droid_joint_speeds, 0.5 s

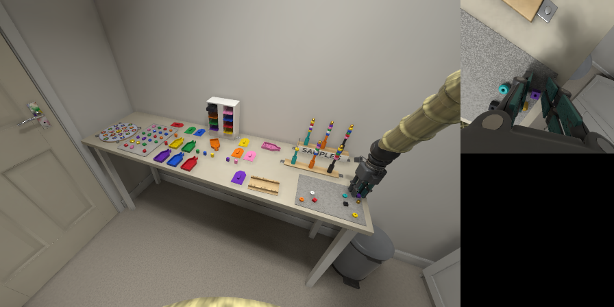R joints 131 18 -12 96 -5 -33 -20, 742 -477 826, 0 0 -100, 5 -100 0, 28. Torso joints 594. Camera 136 11 1455, 78 11 -62, 14 -99 0

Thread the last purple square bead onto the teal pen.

[0.00, 0.00, 0.00, 0.00, 0.00, 0.00, 0.00, 0.98, 0.000]
